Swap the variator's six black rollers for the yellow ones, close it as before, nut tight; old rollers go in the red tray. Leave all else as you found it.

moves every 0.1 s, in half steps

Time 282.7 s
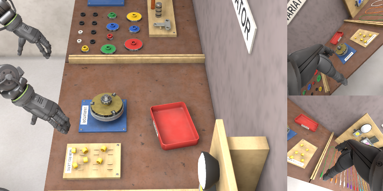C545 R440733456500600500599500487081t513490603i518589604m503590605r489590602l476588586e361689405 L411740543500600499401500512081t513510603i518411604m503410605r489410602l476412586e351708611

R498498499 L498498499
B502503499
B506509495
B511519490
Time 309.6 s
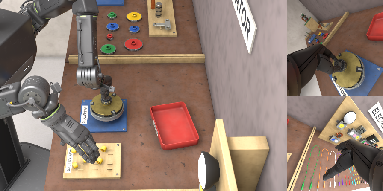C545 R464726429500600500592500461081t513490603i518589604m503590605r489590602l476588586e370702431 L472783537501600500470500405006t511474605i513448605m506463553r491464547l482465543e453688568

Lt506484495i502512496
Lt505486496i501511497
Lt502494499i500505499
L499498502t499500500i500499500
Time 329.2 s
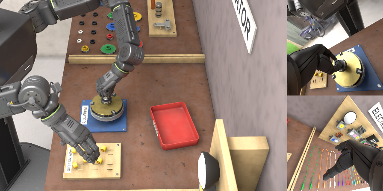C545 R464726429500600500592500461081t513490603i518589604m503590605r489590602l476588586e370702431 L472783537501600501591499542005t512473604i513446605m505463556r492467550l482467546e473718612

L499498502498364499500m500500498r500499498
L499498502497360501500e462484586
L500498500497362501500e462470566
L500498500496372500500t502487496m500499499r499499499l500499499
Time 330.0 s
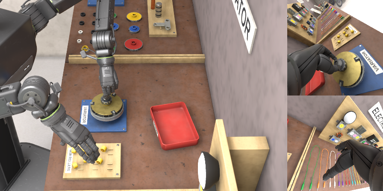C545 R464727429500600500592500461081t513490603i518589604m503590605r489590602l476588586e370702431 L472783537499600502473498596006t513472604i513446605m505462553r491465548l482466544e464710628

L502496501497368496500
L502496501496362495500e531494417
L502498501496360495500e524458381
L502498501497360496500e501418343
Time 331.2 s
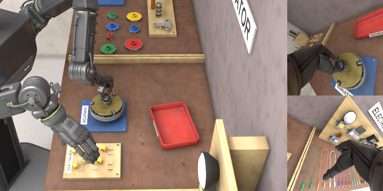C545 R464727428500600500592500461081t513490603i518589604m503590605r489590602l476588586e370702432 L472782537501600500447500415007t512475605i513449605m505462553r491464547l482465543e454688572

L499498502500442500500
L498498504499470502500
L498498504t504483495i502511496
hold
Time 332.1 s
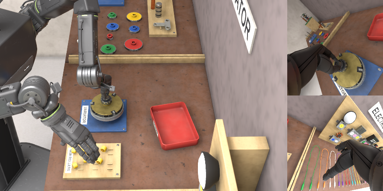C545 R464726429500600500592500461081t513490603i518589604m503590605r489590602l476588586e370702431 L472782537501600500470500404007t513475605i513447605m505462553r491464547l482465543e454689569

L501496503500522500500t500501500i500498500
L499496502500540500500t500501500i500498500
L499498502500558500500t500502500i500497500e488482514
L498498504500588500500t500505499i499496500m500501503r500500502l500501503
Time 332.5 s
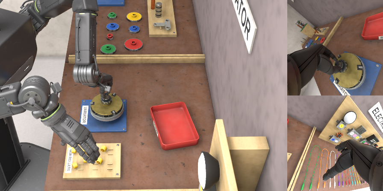C545 R464727429500600500592500461081t513490603i518589604m503590605r489590602l476588586e370702431 L473782537501600500453501412011t512477605i513445605m505462553r491464547l482465543e453687570

L498500504499612502500t500504499m500500505r500501503e499478552
L498498504499632502500m500500505r500501506l501502505e527496585
L499498502499638502500i500499500m500499504r500501505l500501503e541508609
L497500501500642500500m500500502r500500503l500500502e549526629
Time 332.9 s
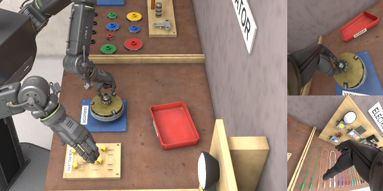C545 R464726429500600500592500461081t513490603i518589604m503590605r489590602l476588586e370702431 L473782537500600500408500461017t512481604i512441605m505462558r492466553l482467548e455685582

L496500500498642499500m500500502r500500502l500500501e560558658
L494498499498642499500l501500501e567598684
L496498503498638499500m500500502e556626694
L502498505498618499500r500500501l500500501e537624668
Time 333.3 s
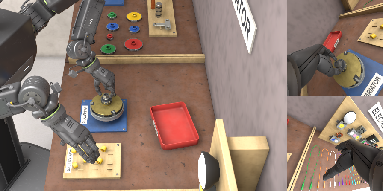C545 R464726429500600500592500461081t513490603i518589604m503590605r489590602l476588586e370702431 L472782537499600501408499539017t512481604i513441605m505463560r492466554l482467549e465697608

L503498506496594498500e516604627
L503498504496558498500m500500501r500501501
hold
Lm500501501
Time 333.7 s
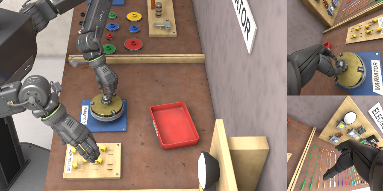C545 R464726429500600500592500461081t513490603i518589604m503590605r489590602l476588586e370702431 L472781537501600500432500573017t512481604i513441605m505463562r492466556l482467550e466710624

hold
hold
L499500502500500500500
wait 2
L497502501500506500500t500498500i500502500e503512504
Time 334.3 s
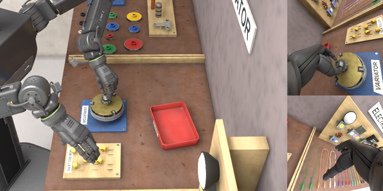C545 R464726429500600500592500461081t513490603i518589604m503590605r489590602l476588586e370702431 L472782537501600500432501574016t512481604i513441605m506464562r492467556l482467550e466710625

L496504503502512501500t500496500i500504500e503520511
L496504503502512501500i500504500
L498502504500508500500t500497500i500504500
Lt500497500i500504500
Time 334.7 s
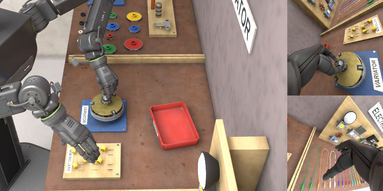C545 R464726429500600500592500461081t513490603i518589604m503590605r489590602l476588586e370702431 L472782537500600500437500578010t512477604i513445605m506464562r492467556l482467550e467712626

Lt500497500i500503500
Lt500497501i500499500
L497500501500496500500t500497501
L499500502500478500500t501500500i500503500
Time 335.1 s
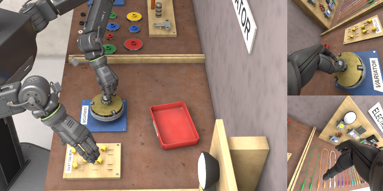C545 R464726429500600500592500461081t513490603i518589604m503590605r489590602l476588586e370702431 L472782537500600500436500577008t512475605i513444605m506464562r492467556l482467550e467713626

L499500502500454500500t501495498i501509498m500500499r500500499l501500500
L497500501500420500500t501489496i502514496m500500497r500500497l501500498e521484432
L497498501500392500500t501486495i502516494e518458391
L497498501500374500500i502515495m500500497e499418354
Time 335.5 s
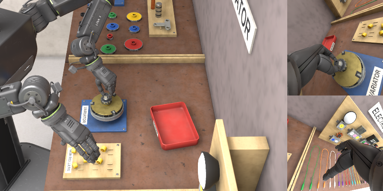C545 R464726429500600500592500461081t513490603i518589604m503590605r489590602l476588586e370702431 L472782537499600500409499542006t512473604i513447605m506463560r492467553l482467548e469710618

L497498501501364498500i503516495m500500497r500500498l500500498e472390325
L499498502502362496500r500500498e442380314
L498498504502360496500t503487496m500500497r500500498l500500498e423396322
L500498504502358496500e431434349
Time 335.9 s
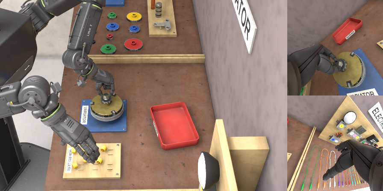C545 R464726429500600500592500461081t513490603i518589604m503590605r489590602l476588586e370702431 L472782537499600500406499467006t512474604i514447605m506463556r492467551l482467546e463693590

L498498504502362496500m500500497r500500498l500499498e441464375
L499496502501382498500e452480404
L499494502501408498500e465490431
L499492502500442500500t503485495i501514495m500499499r500499498l500499499
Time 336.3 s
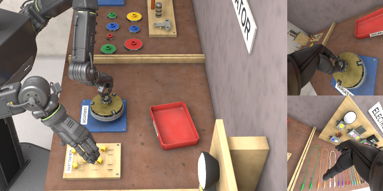C545 R464727429500600500592500461081t513490603i518589604m503590605r489590602l476588586e370702431 L472782537500600500445500417006t512474604i514448605m506463554r492467549l482466544e454687573

L499494502500470500500
L499494502
hold
L499498502
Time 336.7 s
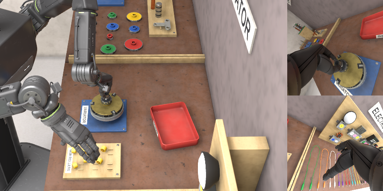C545 R464726429500600500592500461081t513490603i518589604m503590605r489590602l476588586e370702431 L472781537500600500452500412006t514474604i513448605m506462553r492466548l482465543e453687571

Lr500499499l500500499
hold
hold
hold
Lt501486496r499499500
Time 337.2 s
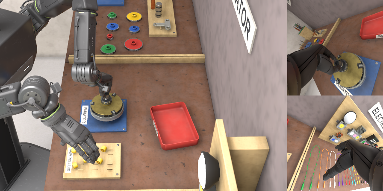C545 R464726429500600500592500461081t513490603i518589604m503590605r489590602l476588586e370702431 L472781537500600500452500412006t514474604i513448605m506462553r492465547l481465542e453687571

L500500504
hold
hold
hold
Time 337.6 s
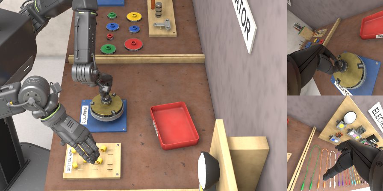C545 R464726429500600500592500461081t513490603i518589604m503590605r489590602l476588586e370702431 L472781537500600500452500412007t514474604i513448605m506462553r491464547l481465542e453687571

L500484504500502500500
L503470506500508500500
L514466512500520500500
L524472518500534500500
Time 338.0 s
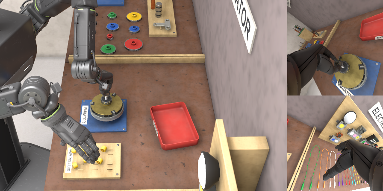C545 R464727429500600500592500461081t513490603i518589604m503590605r489590602l476588586e370702431 L473778538500600500448500415007t514475604i513448605m506462553r491464547l481465542e452685574

L531482523500544500500
L534490525500548500500t500485495
L536496526500550500500e502490547
L536500526498550499500
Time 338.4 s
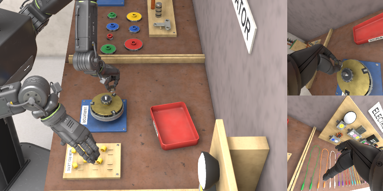C545 R464726429500600500592500461081t513490603i518589604m503590605r489590602l476588586e370702431 L479776541500600501428500431007t513474604i513448605m506462553r491464547l481465542e453683581

L536502526498550499500
L536504526498550499500
L536506526500552500500e525516571
L536508526500552500500e538534584
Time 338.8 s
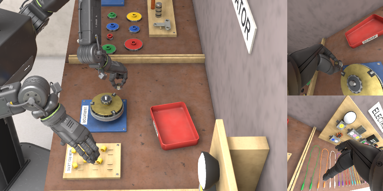C545 R464726429500600500592500461081t513490603i518589604m503590605r489590602l476588586e370702431 L485777545500600500411500454006t513474604i513448605m506462553r491464547l481465542e454683591

L535510528500550500500e541546593
L536512526498550499500e539554596
L536514526499550497500e534562600
L534514525499550497500e531572603
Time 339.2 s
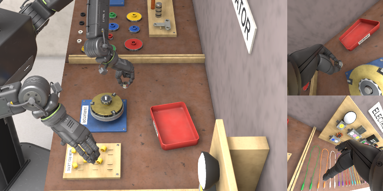C545 R464726429500600500592500461081t513490603i518589604m503590605r489590602l476588586e370702431 L491779549500600500402500481006t513474604i513448605m506462553r491464547l481465542e461691607

L536516526499550497500e525580605
L536518526500550500500e518586601
L536520526500550500500e511588597
L536522526500550500500e503588590
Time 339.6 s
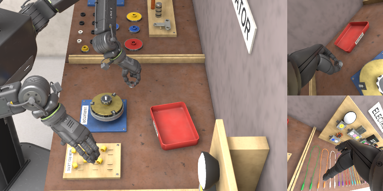C545 R464726429500600500592500461081t513490603i518589604m503590605r489590602l476588586e370702431 L497782553500600501400500510006t513474604i513448605m506462553r491464547l481465542e464704623

L536524526498550499500e496586582
L536526526498550499500e492584573
L536528526498550499500e488580564
L536532526499550497500e488576552
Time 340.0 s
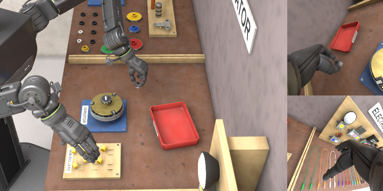C545 R464726429500600500592500461081t513490603i518589604m503590605r489590602l476588586e370702431 L503786557499600500407499538006t513474604i513448605m506462553r491464547l481465542e463718636

L536538526499550497500e488570543
L536546526499550497500e490556531
L536560526500548500500e497550519
L532574524500546500500e502544505
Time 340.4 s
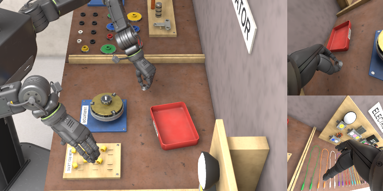C545 R464726429500600500592500461081t513490603i518589604m503590605r489590602l476588586e370702431 L509793561500600500421500562006t512474604i513448605m506462553r491464547l481465542e462728642

Re503496504 L524578518500536500500e508540498
L516574513498522499500
L506554506
L501536503
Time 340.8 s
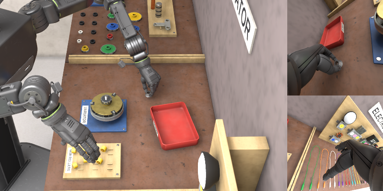C545 R464726429500600500592500461081t513490603i518589604m503590605r489590602l476588586e370702432 L513806563500600500432500574006t512474604i513448605m506462553r491464547l481465542e463734641

L497518501501502498500
hold
hold
hold
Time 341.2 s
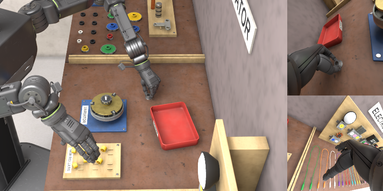C545 R464726429500600500592500461081t513490603i518589604m503590605r489590602l476588586e369702432 L513808563500600500433500574006t512474604i513448605m506462553r491464547l481465542e463735641

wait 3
L498498499
hold
L498498499
hold
hold
Lt500493498i501508498
L497496501t499500500i500501500
Lt500501500i500499500
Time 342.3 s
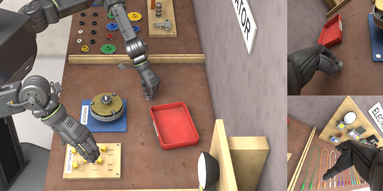C545 R464726429500600500592500461081t513490603i518589604m503590605r489590602l476588586e369702432 L513808563500600500433500574008t512475604i513447606m506462553r491464547l481465542e463735641

Lt500501500i500499500
Lt501502500i500498500
L498496499t500502500i500498500
L498482499t500508500i500492500m500500502r500500502l500501503
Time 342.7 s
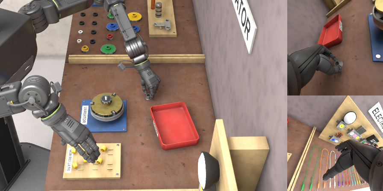C545 R464726429500600500592500461081t513490603i518589604m503590605r489590602l476588586e369702432 L513808563500600500433500574011t512478605i513445606m506462553r491464547l481465542e463735641

L496462498t500513500i500487500m500501506r500501503l500501502
L488430496t500512500i500487500m500502506r500502506l501502505
L477404488m500501506l500500503
L455390473r500500503l500500503e487462511
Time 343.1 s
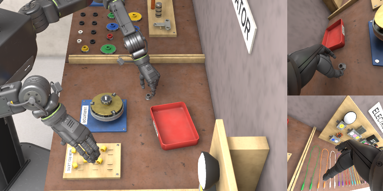C545 R464726429500600500592500461081t513490603i518589604m503590605r489590602l476588586e369702432 L512801562500600500433500574029t512489605i513432606m506464559r491466552l482467546e462732643

L435390460m500499503r500500502e492458502
L417400448
L403414440r500500502l501500501
L393430433
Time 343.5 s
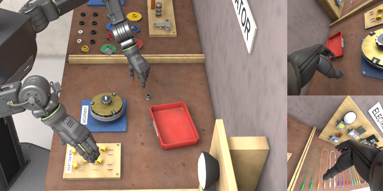C545 R464726429500600500592500461081t513490603i518589604m503590605r489590602l476588586e370702432 L500782555501600500433500574032t512491605i513430606m506463562r491466555l481466549e461726643

L388444430
L384462428e526458448
L388478430499500502500l500501501e530460437
L404496441e529470438
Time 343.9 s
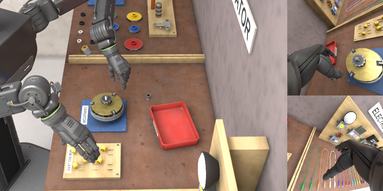C545 R464726429500600500592500461081t513490603i518589604m503590605r489590602l476588586e370702432 L481774543501600500433500574032t512491605i513430606m506463563r491466555l482467549e464719635

L428510457e525484445
L456518476
L477518488
L490512497
